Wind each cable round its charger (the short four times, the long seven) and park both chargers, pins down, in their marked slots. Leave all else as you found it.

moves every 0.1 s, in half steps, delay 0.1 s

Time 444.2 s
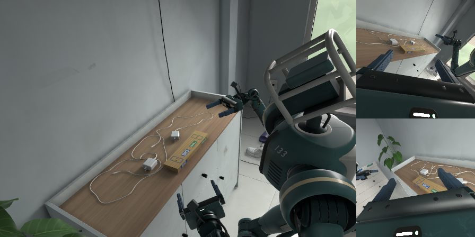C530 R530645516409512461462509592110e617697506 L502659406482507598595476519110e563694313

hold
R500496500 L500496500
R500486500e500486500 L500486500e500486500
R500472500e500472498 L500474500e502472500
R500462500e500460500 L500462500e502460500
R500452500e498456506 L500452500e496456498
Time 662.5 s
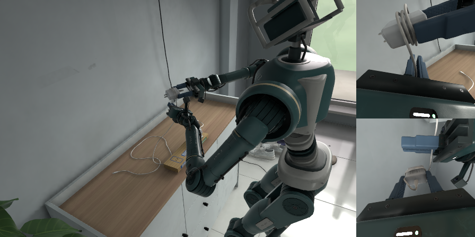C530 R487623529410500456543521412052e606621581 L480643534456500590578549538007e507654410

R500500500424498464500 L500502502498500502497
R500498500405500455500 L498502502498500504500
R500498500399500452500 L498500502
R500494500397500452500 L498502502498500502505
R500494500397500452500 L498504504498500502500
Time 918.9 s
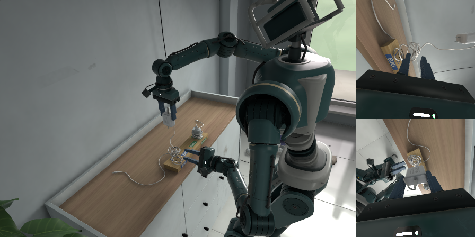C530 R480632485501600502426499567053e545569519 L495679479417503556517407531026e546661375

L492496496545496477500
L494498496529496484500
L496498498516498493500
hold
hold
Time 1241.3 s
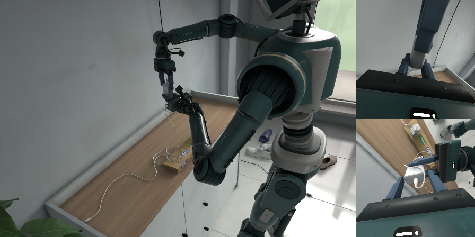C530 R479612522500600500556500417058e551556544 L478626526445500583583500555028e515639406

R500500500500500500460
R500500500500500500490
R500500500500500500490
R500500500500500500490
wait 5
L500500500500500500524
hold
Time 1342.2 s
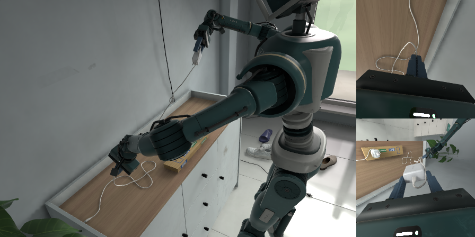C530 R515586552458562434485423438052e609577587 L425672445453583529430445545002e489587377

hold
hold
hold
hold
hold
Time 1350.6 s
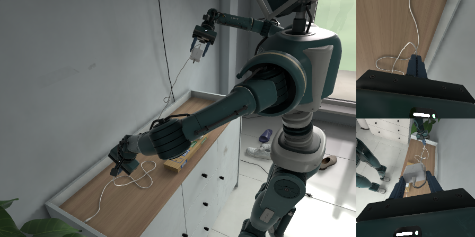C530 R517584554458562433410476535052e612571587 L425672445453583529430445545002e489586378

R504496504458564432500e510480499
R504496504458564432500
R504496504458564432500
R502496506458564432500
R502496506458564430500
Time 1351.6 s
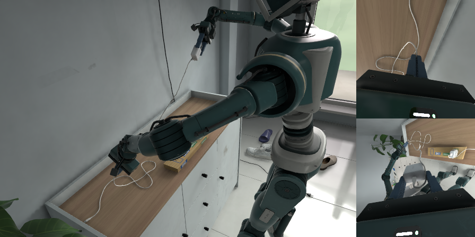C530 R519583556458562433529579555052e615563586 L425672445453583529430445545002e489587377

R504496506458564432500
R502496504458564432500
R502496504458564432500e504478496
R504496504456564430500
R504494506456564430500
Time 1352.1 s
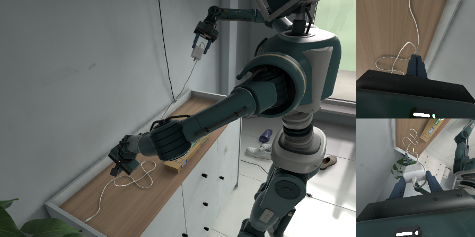C530 R519582557458562434587548489052e616559586 L425672445453583529430445545002e489587377

R504496506458564430500
R504498504458564430500
R504496504458564432500e508476494
R504496504460560436500
R502496502476536461500
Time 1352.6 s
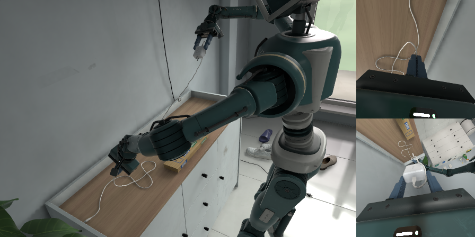C530 R521581558458562433565470431052e618552584 L425672445453583529430445545002e489587377

R500500502491514484500
hold
R500500500
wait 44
R502498502
R504496504
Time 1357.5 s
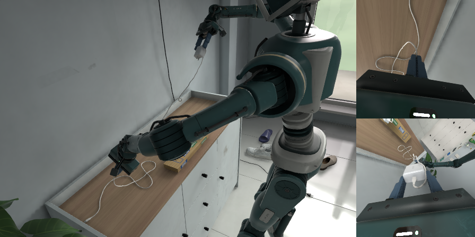C530 R521581559458562434559463428052e618552584 L425672445453583529430445545002e489587377

R504494506
R504494508
R504494508
R506494506
R506494506
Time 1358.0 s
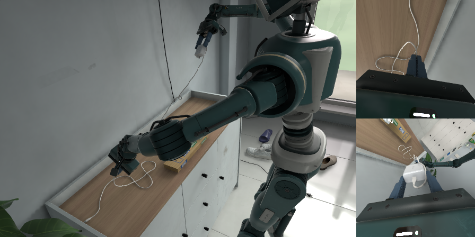C530 R522580560458562434559463428052e619552584 L425672445453583529430445545002e489587377

R504496506
R504496508
R504494508
R504494506
R506496506
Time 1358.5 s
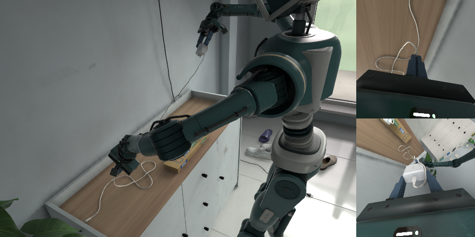C530 R523578562458562434559463428052e620552584 L425672445453583529430445545002e489587377

R506496506
R504494506
R504494506
R504494506
R504494506
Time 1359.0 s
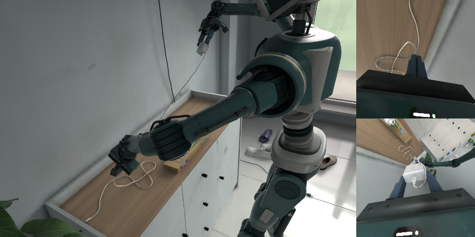C530 R524577563458562434559463428052e620552584 L425672445453583529430445545002e489587377

R504496506
R504496506
R506494508
R506494508
R504494506
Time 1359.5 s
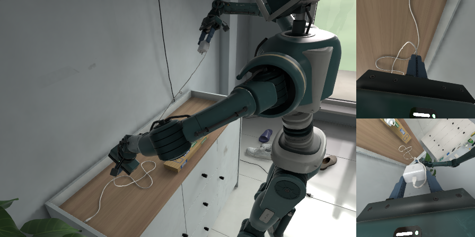C530 R526576565458562434559463428052e621552584 L425672445453583529430445545002e489587377

R504494506
R504494506
R504496506
R506496506
R506494508
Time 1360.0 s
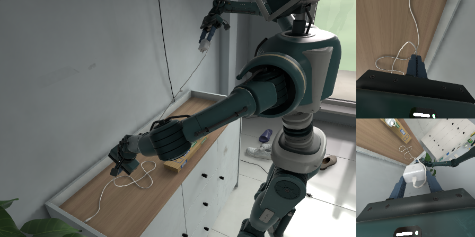C530 R527575567458562434559463428051e622552584 L425672445453583529430445545002e489587377

R504494508
R504494506
R504494506
R506494506
R506496506
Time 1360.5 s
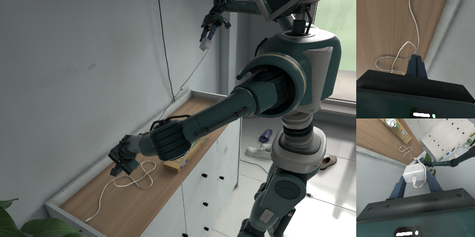C530 R528573568458562434559463428051e622552584 L425672445453583529430445545002e489587377

R504496506
R504494506
R504494506
R504494508
R506496508
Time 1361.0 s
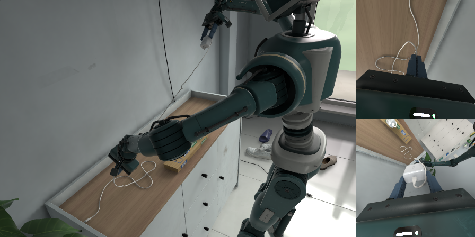C530 R530572570458562434559463428051e623552584 L425672445453583529430445545002e489587377

R506496506
R504494506
R504494506
R504494506
R506494508
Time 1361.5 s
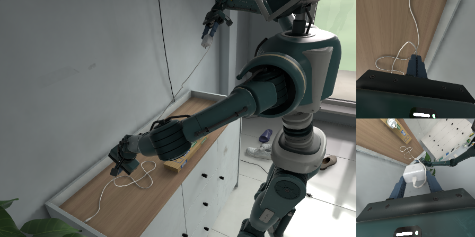C530 R531571572458562434559463428051e623552584 L425672445453583529430445545002e489587377

R506494508
R506496506
R504496506
R504494506
hold
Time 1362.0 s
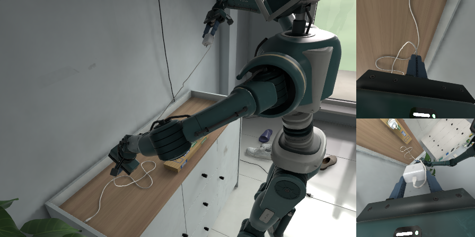C530 R532570573458562434559463428051e624552584 L425672445453583529430445545002e489587377

R502498502
hold
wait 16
R502498502
hold
R502496504
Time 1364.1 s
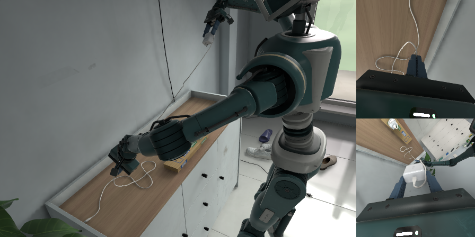C530 R533569574458562434559463428051e624552584 L425672445453583529430445545002e489587377

R502496504
hold
R502498502
R504498502
R504496504
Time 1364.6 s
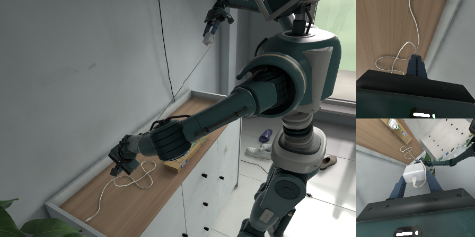C530 R533569575458562434559463428051e624552584 L425672445453583530430445545002e489587377

hold
R502496504
hold
R502498502
R504498502
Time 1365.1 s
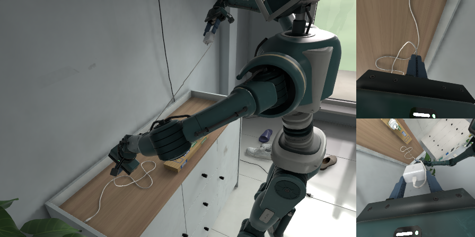C530 R534568575458562434559463428051e624552584 L425672445454583530430445545002e489587377

R504496504
hold
R502496504
hold
R502498504
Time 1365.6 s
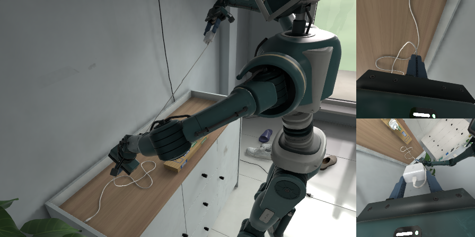C530 R534568576458562434559463428051e624552584 L425672445453583530430445545002e489587377

R504498504
R504496504
hold
R502496504
R504496504
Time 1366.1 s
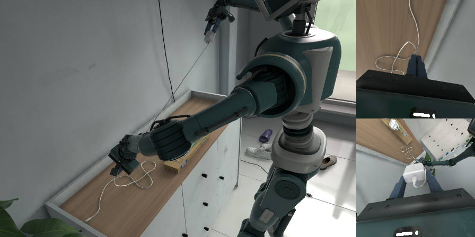C530 R535568576458562434559463428051e625552584 L425672445454583530430445545002e489587377

R504496504
R504496504
R504496504
R504496504
R500500500 L500500500500500500500
hold
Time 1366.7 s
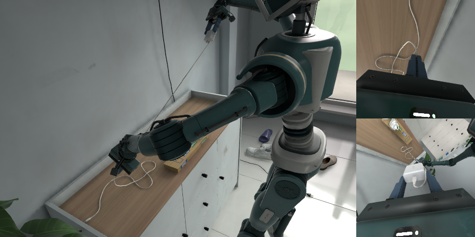C530 R535567577458562434559463428051e625552584 L425671446454583530430445545002e489587377

hold
R500498500
hold
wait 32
R498498496498498502500 L500502498
R492500492498496506500 L502502498
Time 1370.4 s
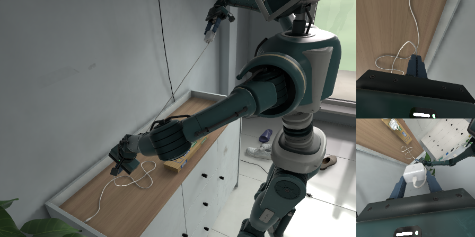C530 R535567577458562434559463428051e625552584 L425671446454583530430445545002e489587377

R483502485499494510500
R475504477499492514500
R466506472497490520500
R460506464495488526500
R454506459494488530500
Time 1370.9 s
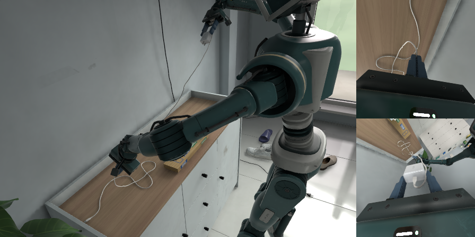C530 R529568572455556430567469432050e622553584 L426672445454583530430445545002e489587377

R451508455494488532500
R449508451492490535500
R447506447492492537500
R447506447490494539500 L498504498
R449508447490498539500 L496510496
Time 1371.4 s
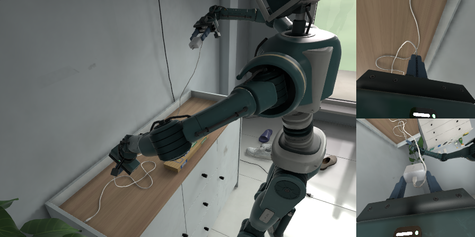C530 R516570559448536422580489441050e617559586 L426672445454583530430445545002e489587377

R449510449490502539500e480528503 L494518494
R451510451490504537500 L492520492
R453512455492508535500 L489522491
R456516458492512533500 L492522492
R460518462492516529500 L492520492
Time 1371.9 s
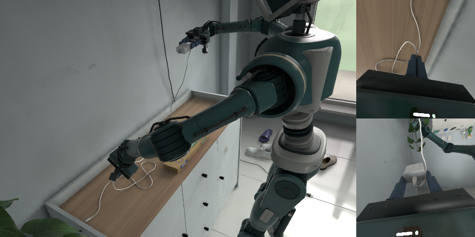C530 R501573545437508422578514439050e609571587 L423677443454583530430445545002e488589379

R462522466493518524500 L490520493
R466526472495520520500 L492520492
R470530474497522516500 L492520492
R475534477499522510500 L489520491
R479538481500520506500 L489522491
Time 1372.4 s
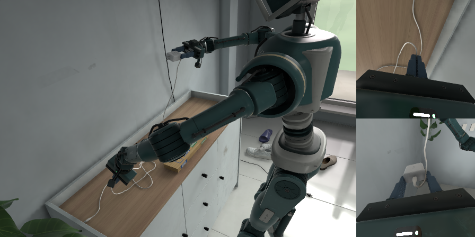C530 R491581537424491435562525425051e606585585 L421682442454583530430445545002e488591381

R483542481502520504500 L491522490
R487542483502520500500 L492520492
R491540484504516498500 L490520493
R495540484506514496500 L490520493
R497540486506512496500 L492522492
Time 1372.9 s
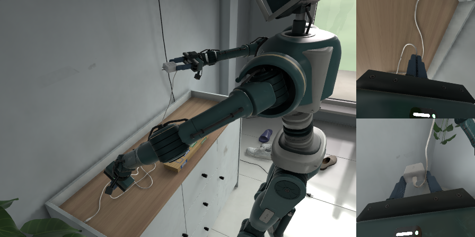C530 R487591533415492448548527417051e606594583 L418687439454583530430445545002e487594384

R499536488506510496500 L491522490500498500500
R501530488504506496500 L492520492
R501524490504504496500 L492516494
R502516492504504496500 L494512494
R502510496 L496508496500500500537
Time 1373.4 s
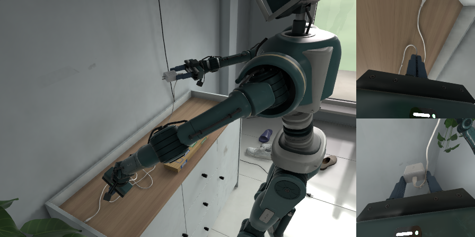C530 R487600529411498455543529414051e606600582 L416693438454583530430445545002e487597387

R502506498 L498504498
R500502500
hold
hold
hold
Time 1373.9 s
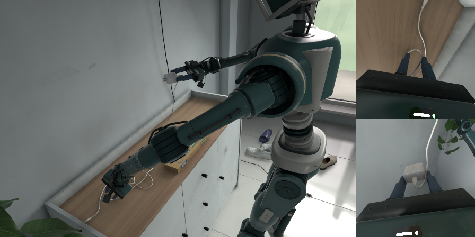C530 R487602529410500456542529414051e606601581 L416694437454583530430445545035e487598388

hold
hold
L502498500500500500505
L506486498
L510472493
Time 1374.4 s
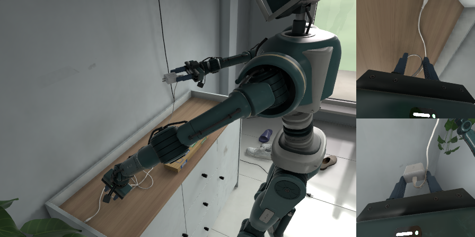C530 R487602529410500456542529414051e606601581 L416694437454583530430445545042e487598388

L513458489
L519450487e506462460
L519442487
L521444489500502500500
L519450489
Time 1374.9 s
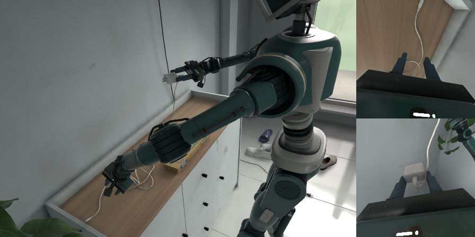C530 R487602529410500456542529414051e606601581 L420682434453583530430445545044e489589378

L515458489
L512468493
L508478496
L504490498
hold
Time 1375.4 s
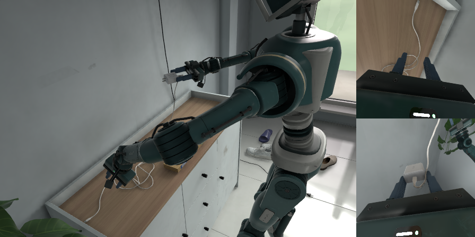C530 R487602529410500456542529414051e606601581 L424672432454583530430445545044e493584370

hold
L500500500
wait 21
R498502500 L509488512509504510500
R498502502 L519478525519508517500
L528472530525512521500
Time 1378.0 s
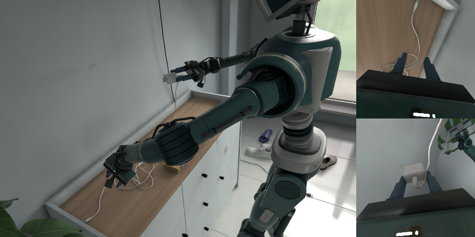C530 R487602529410500456542529414051e606601581 L425670434451580535433440544044e495584367

L528466534527514524500
L528466534527514524500
L528470532523512521500
L524472529521510519500
L522474527519510517500
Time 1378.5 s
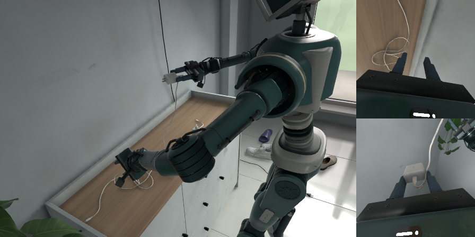C530 R487602529410500456542529414050e606601581 L432663442443560556451420535044e501589360

L521476525519510517500
L522472527521510519500
L523472525521510519500
L521472523521510521500
L521470523521510521500
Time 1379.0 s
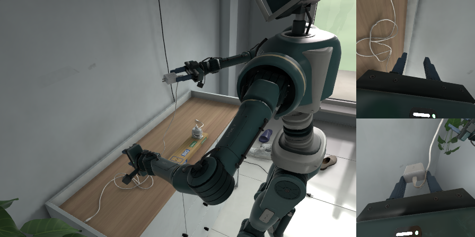C530 R487602529410500456542529414050e606601581 L438656450441538571467408522044e512604356

L530464528525510525500
L540454538534514530500
R500500500 L548450541540518536500
L555444547542518538500
L557442555536516534500
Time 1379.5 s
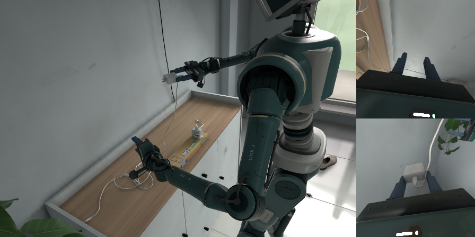C530 R487602529410500456542529414050e606601581 L448646460446503584492400498044e536634367

L560442563530514526500
L560444567521510519500
L558446571513506509500
L554448571506502504500
L554450571
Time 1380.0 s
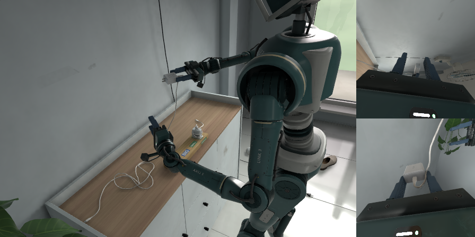C530 R487602529410500456542529414051e606601581 L464630478459472587512404474044e547646385

L554452571
L554452569
L550452573
L540452578
L520458577
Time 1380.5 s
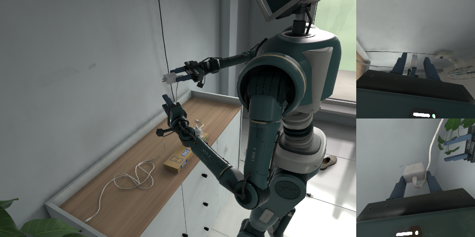C530 R487602529410500456542529414050e606601581 L479617497459470586513404473044e543647389

L496466570
L481478559
L480486543
L487492525
hold
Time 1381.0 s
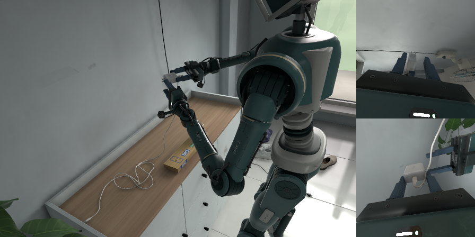C530 R487602529410500456542529414050e606601581 L478608515459470586513404474044e526644400

hold
L500500500
hold
L496500508500500500483
L493500522
